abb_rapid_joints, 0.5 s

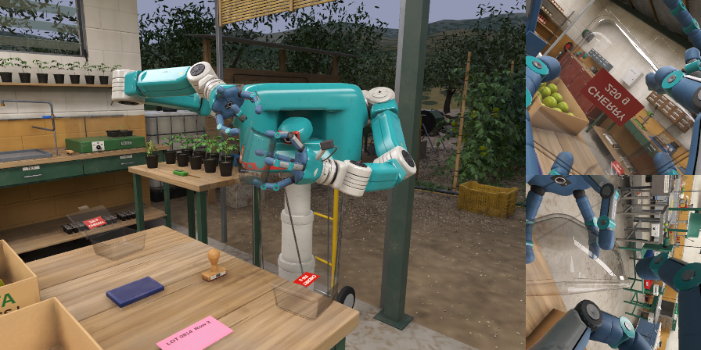R joints 77 76 -63 122 58 -39 97, 536 -173 403, 74 52 -43, 67 -44 60, 60, tips 0 23 87, 32 0 124, 0 96 108, -32 0 123. L joints 55 5 -35 58 -39 39 -97, 559 -132 325, 16 -95 26, -5 26 97, 95, tips 0 49 124, 58 0 123, 0 -59 124, -60 0 124. Torso joints 581. Camera 1351 -146 451, -98 1 -21, 1 100 0
T_ROB_R: MoveAbsJ [77.2,75.9,-62.9,121.9,57.9,-38.6,96.7], vmax, fine, tool0;
T_ROB_R: g_MoveTo 60.4;
T_ROB_R: Set_thumb [0.0,22.5,87.1];
T_ROB_R: Set_index [31.8,0.0,123.6];
T_ROB_R: Set_middle [0.0,96.4,107.7];
T_ROB_R: Set_ring [-32.0,0.0,123.5];
T_ROB_L: MoveAbsJ [54.5,5.4,-35.1,58.3,-38.9,38.7,-96.7], vmax, fine, tool0;
T_ROB_L: g_MoveTo 94.9;
T_ROB_L: Set_thumb [0.0,49.1,124.0];
T_ROB_L: Set_index [58.4,0.0,123.5];
T_ROB_L: Set_middle [0.0,-59.2,124.0];
T_ROB_L: Set_ring [-60.1,0.0,123.8];
Set_torso [581.3];

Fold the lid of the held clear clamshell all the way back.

T_ROB_R: MoveAbsJ [75.3,72.2,-65.6,118.5,52.4,-36.4,98.3], vmax, fine, tool0;
T_ROB_R: g_MoveTo 61.4;
T_ROB_R: Set_thumb [0.0,20.9,85.4];
T_ROB_R: Set_index [31.5,0.0,123.3];
T_ROB_R: Set_middle [0.0,96.7,107.3];
T_ROB_R: Set_ring [-31.8,0.0,123.1];
T_ROB_L: MoveAbsJ [54.6,5.4,-35.2,58.5,-38.9,38.5,-96.5], vmax, fine, tool0;
T_ROB_L: g_MoveTo 80.3;
T_ROB_L: Set_thumb [0.0,16.7,116.2];
T_ROB_L: Set_index [-1.6,-4.0,105.5];
T_ROB_L: Set_middle [0.0,0.4,108.0];
T_ROB_L: Set_ring [0.9,-4.0,107.8];
Set_torso [580.1];
